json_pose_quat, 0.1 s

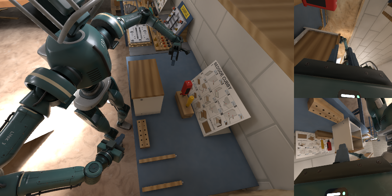R 323 -230 1037, 5 86 -51, -100 2 -6, 0. L 424 313 1096, 12 -99 -2, -3 -3 100, 28. Base. Camera 505 -369 1712, -19 50 -85, 93 37 1
{"right": {"position": [0.323, -0.230, 1.037], "rotation": [0.374, -0.619, 0.609, 0.327], "gripper": 0.000}, "left": {"position": [0.424, 0.313, 1.096], "rotation": [0.697, 0.715, 0.030, 0.054], "gripper": 0.028}, "base": [0.000, 0.000, 0.000]}

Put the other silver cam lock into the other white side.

{"left": {"position": [0.440, 0.324, 1.079], "rotation": [0.644, 0.761, -0.011, 0.079], "gripper": 0.026}}
